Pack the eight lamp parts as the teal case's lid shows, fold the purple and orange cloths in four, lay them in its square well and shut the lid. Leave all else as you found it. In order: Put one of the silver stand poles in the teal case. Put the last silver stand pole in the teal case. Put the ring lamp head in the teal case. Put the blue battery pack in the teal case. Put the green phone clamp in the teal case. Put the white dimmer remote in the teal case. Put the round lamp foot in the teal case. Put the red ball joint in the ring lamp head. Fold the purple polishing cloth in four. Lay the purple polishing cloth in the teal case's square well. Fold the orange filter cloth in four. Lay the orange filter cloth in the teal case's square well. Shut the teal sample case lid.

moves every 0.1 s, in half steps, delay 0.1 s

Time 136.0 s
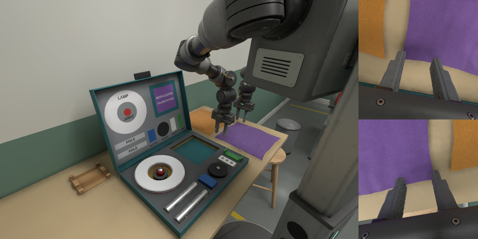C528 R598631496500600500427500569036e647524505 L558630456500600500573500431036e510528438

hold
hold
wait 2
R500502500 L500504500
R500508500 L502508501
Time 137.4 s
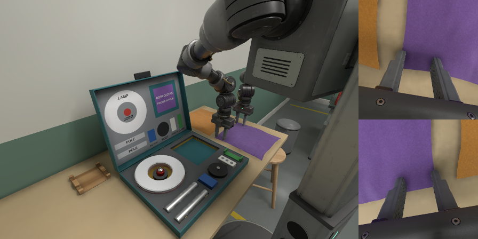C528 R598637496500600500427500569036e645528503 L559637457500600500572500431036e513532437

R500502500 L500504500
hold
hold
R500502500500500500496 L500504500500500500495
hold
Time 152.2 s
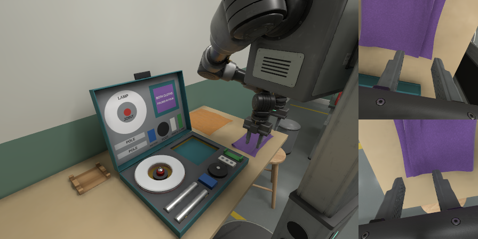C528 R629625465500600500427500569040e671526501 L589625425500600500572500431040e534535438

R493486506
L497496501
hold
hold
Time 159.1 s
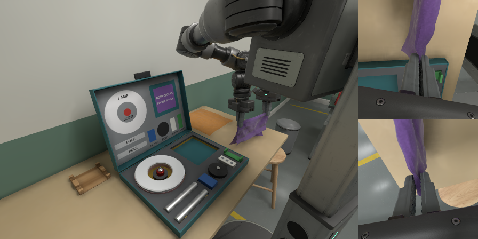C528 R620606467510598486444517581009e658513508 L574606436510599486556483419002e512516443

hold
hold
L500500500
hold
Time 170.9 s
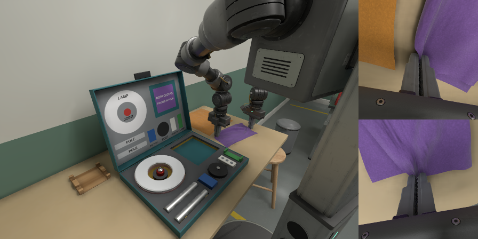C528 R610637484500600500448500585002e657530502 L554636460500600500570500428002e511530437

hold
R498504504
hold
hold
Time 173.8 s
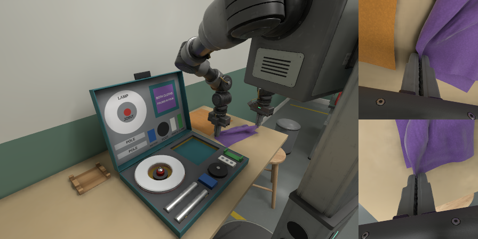C528 R616628474501600500448501585002e660526503 L554636460500600500570500428002e511530437

R506540492
R504528495
R501514498
hold
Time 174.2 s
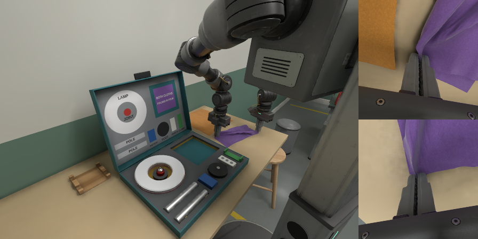C528 R617635473501600500448501585002e661531501 L554636460500600500570500428002e511530437

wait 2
R502502494500500500528
R507504490
R511504485
R508500486
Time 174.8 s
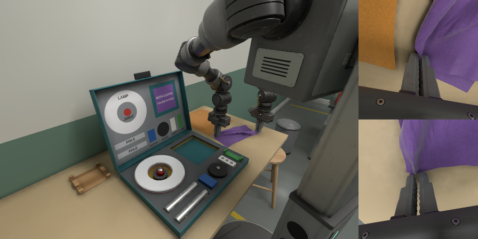C528 R617636472501600500448500585013e661532500 L554636460500600500570500428002e511530437

R507498490
R502494494
R502490496
R500484500
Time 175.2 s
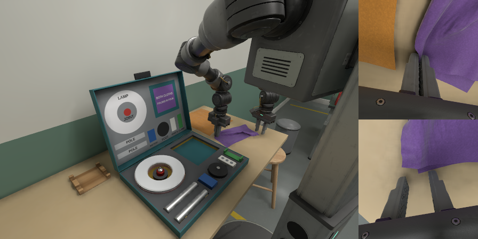C528 R619635470501600500448500585030e662532500 L554636460500600500570500428002e511530437

R500470500
R496460505500500500503
R476462525e480466517
R455474548500500500505
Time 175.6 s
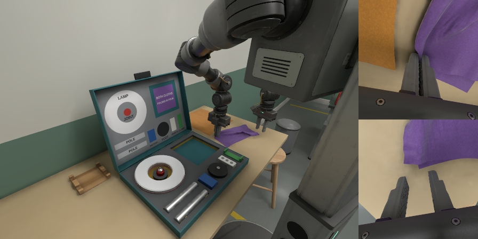C528 R618629470500600500448500585032e662528502 L554636460500600500570500428002e511529437

R438488569
R433500576
R439512567
R450516555
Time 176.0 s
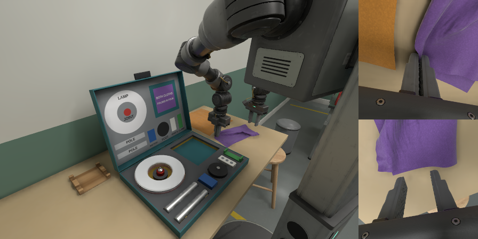C528 R609627481501600500448501585035e656525504 L554636460500600500570500428002e511529437

R467516536
R480512522
R490508509
hold
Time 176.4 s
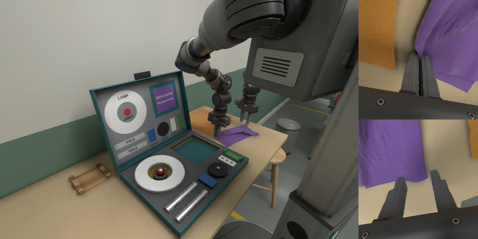C528 R601630489501600500448501585035e650526504 L554636460500600500570500428002e511529437

hold
hold
R498504499
R496510498
R490520498
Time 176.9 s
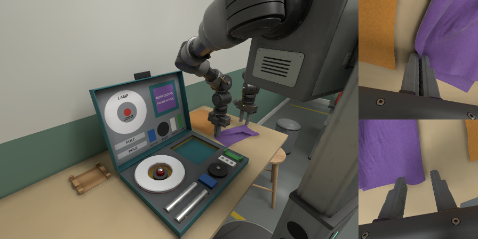C528 R601631490500600500448500585035e649526504 L554636460500600500570500428002e511529437

R488526497
R490526498
R496520498
R500512500
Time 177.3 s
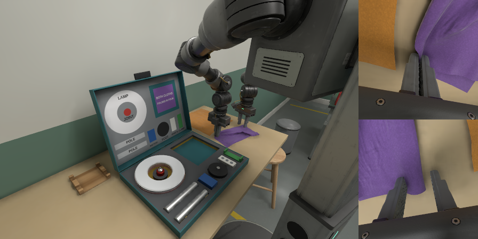C528 R599636489501600500448500585035e647529502 L554636460500600500570500428002e511529437

R501508498500500500497e496500500
hold
R502504496500500500493
R502504496
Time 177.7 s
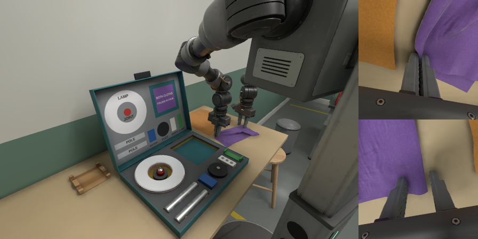C528 R599637489501600500448500585028e646530502 L554636460500600500570500428002e511530437

R504504495500500500496
R504504495
R504504495500500500496
R505504493
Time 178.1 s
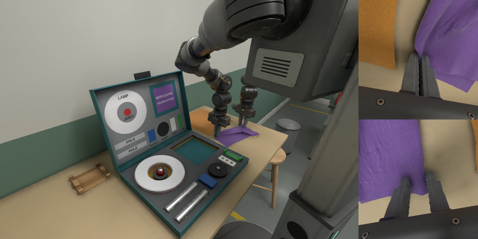C528 R599637488501600500448501585020e646530502 L554636460500600500570500428002e511530437

R505504493500500500496
R505504493
R505504493500500500492
R505504493500500500492
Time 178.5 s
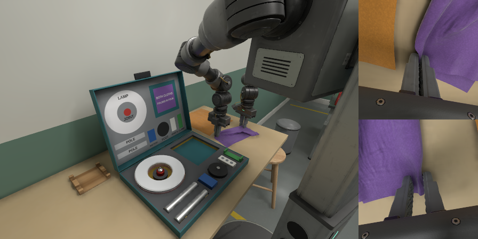C528 R600637487501600500448500585010e646530502 L554636460500600500570500428002e511530437

R505504493500500500495
R508504492
R508504492
hold
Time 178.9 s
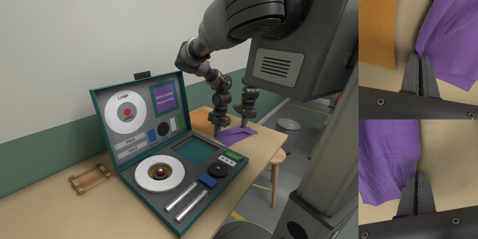C528 R601637486500600500448500585002e647530502 L554636460500600500570500428002e511530437

R504504495
hold
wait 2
R504494495 L503494499500506500500
R506480492498502499500 L504486495498512499500
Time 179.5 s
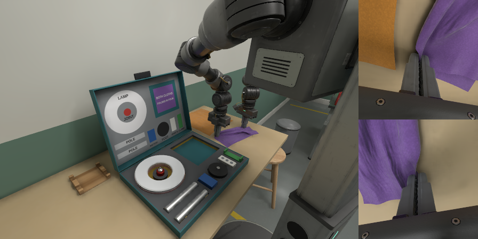C528 R601637486500600500448500585002e647530502 L554636460500600500570500428002e511530437

R510462487498504499500 L507468490498516499500
R512448481496506498500 L509452484497518497500
R516438474493506495500 L511438479493520495500
R515432465490508493500 L510432476492522494500
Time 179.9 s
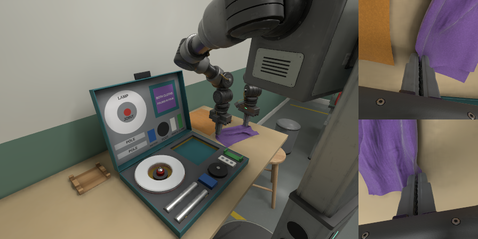C528 R602631484501600499450501586002e650527503 L556631458501600499563499422002e509526439

R515432461488510493500e500460515 L508432475490524493500e484448513
R517434455488514493500 L507434475488528493500e486448512
R517438451485518494500 L505438474483532493500e491448511
R517442444483520493500 L503442473482532492500e493454510
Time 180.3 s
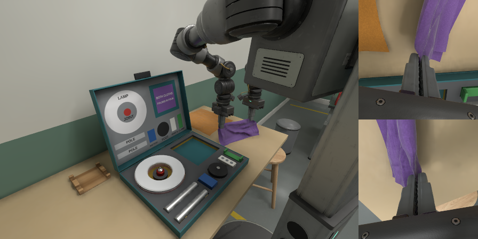C528 R606617476505600491457510590002e651519506 L557616453505600491547490412002e505514441

R517454435482522492500 L503454473482532492500
R516464428480526491500 L501464472481530494500
R514478421479530493500 L499478476479530493500
R512486420478532495500 L498486480478532495500
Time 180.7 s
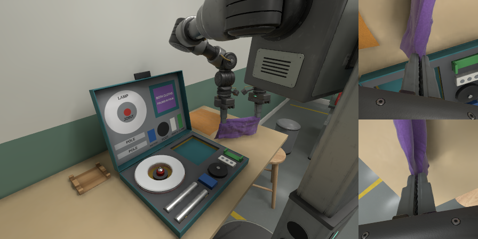C528 R608609465507598481470521593002e651517507 L558609449506598480530479407002e505509442

R511492420481534498500 L499492482482534497500
R510494421486534498500 L500494485486534498500
R509498419491536501500 L504498486492536499500
R504502419496536500500e504534486 L504502486497536501500
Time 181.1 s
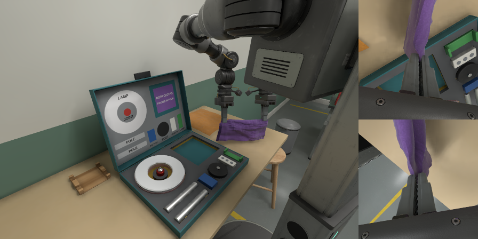C528 R611607448503594467494533594002e656523505 L558606445502594466506466406002e512507445

R502506425497534501500e497534486 L506508487500534500500
R501508433498530499500e491536485 L507510490500530500500
R502510451500524500500 L505510493500524500500
R501506468500516500500 L505506498500516500500
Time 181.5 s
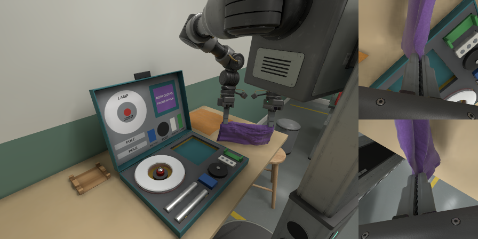C528 R611608435495594466514534593002e655530502 L559608443495594466486466407002e518507446

R499504487500508500500
L500502500500502500500
hold
hold
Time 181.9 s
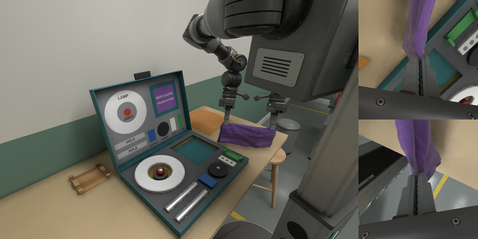C528 R611609432494594466519534592002e654532501 L559608443493594466481465408002e519507446

hold
hold
hold
hold
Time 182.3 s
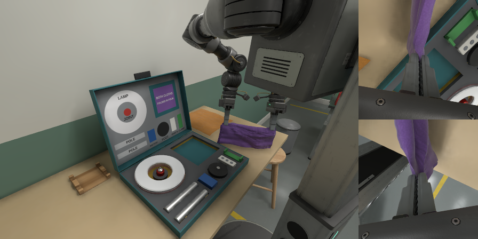C528 R611608432494594466519534592002e654532501 L559608442493594466481466408002e519507446

hold
R501506503 L501504503
R505514509503500499500 L503512508503500499500
R507528518507500499500 L507528518507500499500
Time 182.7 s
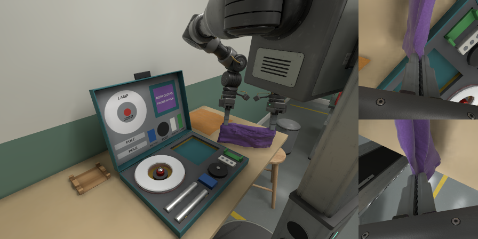C528 R611609432494594466519534592002e655532501 L559609443493594466481466408002e519507446

R512540529512500498500 L512540529512502498500e514532497
R515550537514500497500 L515550537514502497500e514546493
R516556544517502496500 L514556543517500496500e513550490
R516556548519500497500 L514558548519500497500e513556486
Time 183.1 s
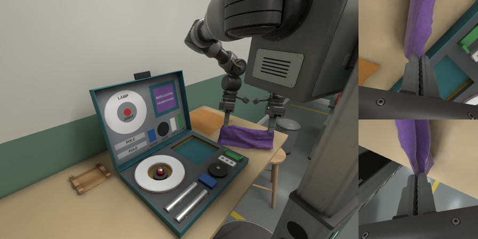C528 R613616437495596472519529594002e657534500 L561615447494596472480471406002e521512446

R515558550519500495500 L515558550521500496500e508562482
R515556550521500496500 L517556553522500494500e504562480
R517554553524500495500 L514554554524500495500e503560477
R515548550524500495500 L513550551524500495500e506550481
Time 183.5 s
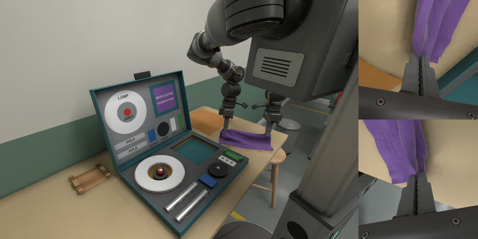C528 R616626446497599484520517597002e660537498 L564626457497599484480483403002e523523443

R513540547521500496500 L513542545523500497500
R509528534516500498500 L509530534519500497500
R508520523512500498500 L506518522512500497500
L502508512
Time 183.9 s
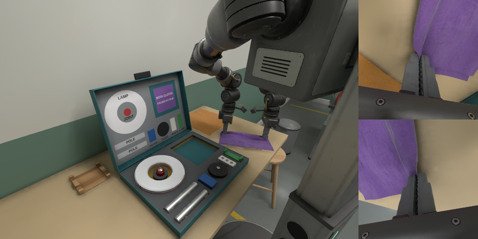C528 R619634455500600497520503598002e661540496 L566634465499600497480497402002e525531440

R500504504
hold
hold
hold
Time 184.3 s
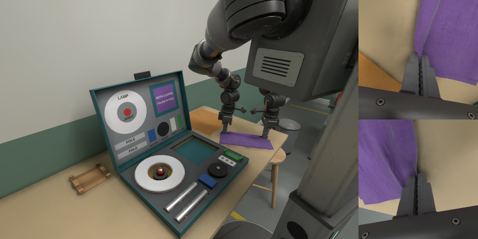C528 R619636456500600500520500598002e661541496 L567636467500600500480500402002e525531439

R501500503500500500524 L503500503500500500524
R501500507 L503502508e507508499
R503502514 L503502514e510510498
R503500519 L504500517e512512497
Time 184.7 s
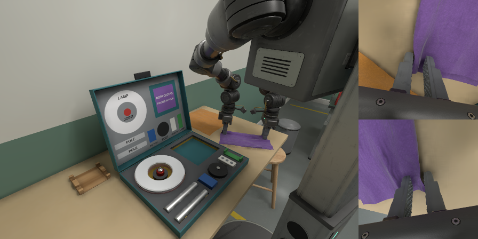C528 R619636457500600500520500598026e662540496 L567636468500600500480500402026e526532439

R503498523 L504498521
R505494524 L507494525
R507490525 L506488527
R505482524500500500520 L505482524500500500520
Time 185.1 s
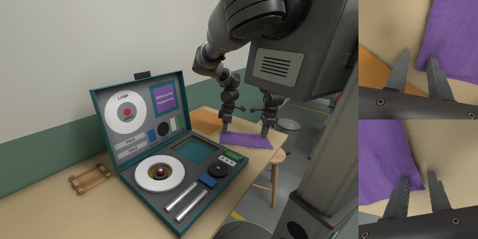C528 R620635462500600500520500598026e664538497 L568635473500600500480500402026e529532439

R501472518500498500500 L503474512500496500500
R497464512500494500500 L503466497500492500500
R491458507500482500500 L505458474500482500500
R485458509502472501500 L506456457500474500500
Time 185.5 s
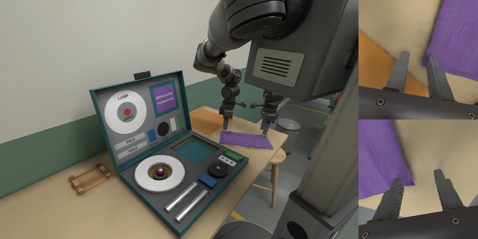C528 R620630465500600500517500598046e665534499 L569630474500600500483500401026e529530440

R481466509501464503500e480472517 L507466444501464498500
R480480507500460504500 L509480439500460496500
R478490506500458504500 L512490438501458494500
R476494501499458506500 L513492440501458494500
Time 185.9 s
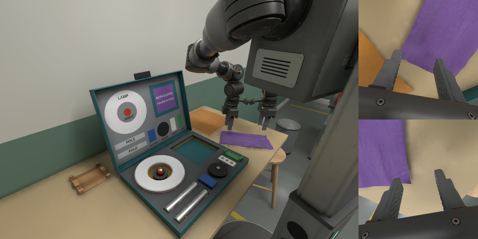C528 R617624466498600500494500600046e662530502 L570624463502600500506500400046e520530439

R474494500499458508500 L514496443501458492500e469522480
R474496500497458507500 L517496446501458492500e476514485
R471496501497458507500 L519498450501458492500e483506493
R471498501497460507500 L520500454501458494500e489512491
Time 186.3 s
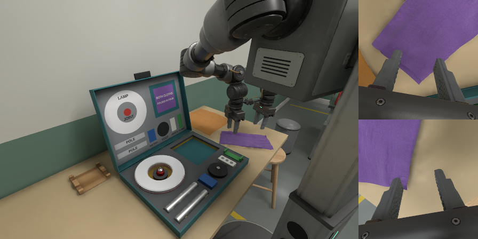C528 R612624466494600498467500594046e662528502 L573623453506600503533501406046e514534436

R471498501498460506500 L519500460502458494500e494518489
R471500501498458506500 L523498466502458494500e499522487
R470502498496458505500 L523500471502460494500e507514494
R471502496496458505500 L524502475502458494500e513506501
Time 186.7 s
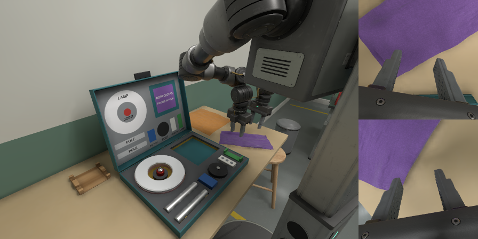C528 R607623466491599494442500582046e659528503 L577623446509599507558500418046e513537434

R471504496496458505500 L524506480504458495500e517508501
R471506496496458505500 L525508482504458495500
R470508494496458505500 L524508484503458497500
R471510492497458503500 L523510486503458497500
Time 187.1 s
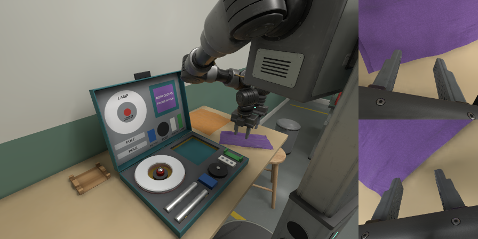C528 R601624466491599488422500563046e655528503 L582624442510599512578500437046e515540433

R473510491497458503500 L524510491505458498500
R476512490495458502500 L522512494505458498500
R476514490495460502500 L522514499505458498500
R478514491495462502500 L519516502505460498500
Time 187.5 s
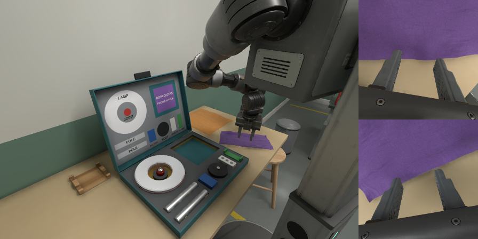C528 R596626464493598483408500539046e649529503 L586626440507598517592500461046e521545431

R484512491497468501500e466498498 L516512503504470500500
R490508493497478501500 L510508502503478499500
R494504498500488500500
R498502499
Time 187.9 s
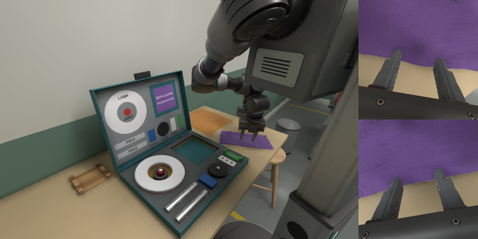C528 R593629463496598480402500521046e642529502 L589628440504598520598500479046e526548429

hold
L500500500
hold
R501506498 L500506500
R500516500 L500518500
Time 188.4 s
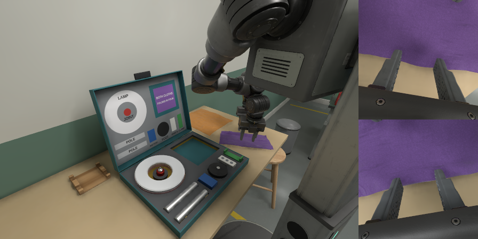C528 R593629463496598480402500520046e642529502 L589629441504598520598500480046e526549429

R500528500 L500528500
R500532500 L500532500
R500528500 L498528499
R500522500 L499522497
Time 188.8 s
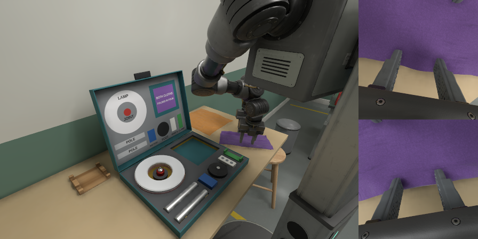C528 R593634463496598480402500520046e641532501 L589633441504598520598500480046e526551428

R500514500 L501514498e503500499
R500510500 L500508500
R500506500500500500495 L499504502500500500496
R498504499 L496504500
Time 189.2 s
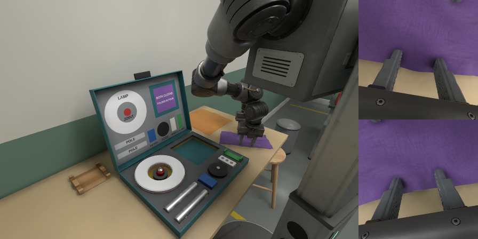C528 R593636463496598480402500520046e641534500 L589636441504598520598500480046e525551427

R496504500500500500490 L496502500500500500490
R496504500 L493504501
R495504502498500499497 L493504501500500500497
R495504502 L493504501
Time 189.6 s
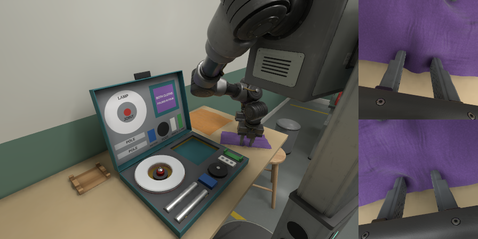C528 R592636463496598480402500520033e641534500 L588636441504598520598500480033e525551427

R495504502500500500497 L493504501500500500497
R493504501 L493504501
R493504501500500500496 L493504501500500500495
R493504501 L493504501
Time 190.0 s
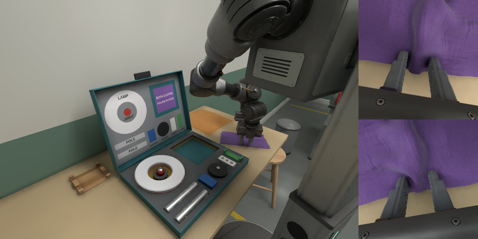C528 R591636463496598480402500520026e640534500 L587636441504598520598500480026e524551427

R495504502500500500496 L493504501500500500497
R495504502 L493504501
R495504502500500500496 L493504501500500500496
R493504501 L493504501
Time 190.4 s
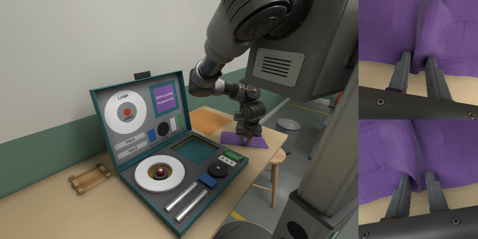C528 R590636463496598480402500520019e639534500 L586636441504598520598500480018e523551427

R493504501500500500495 L493504501499500502495
R493504501 L493504501
R495504502501502498493 L493504501500500500493
R495504502500502500493 L490504502500500500493
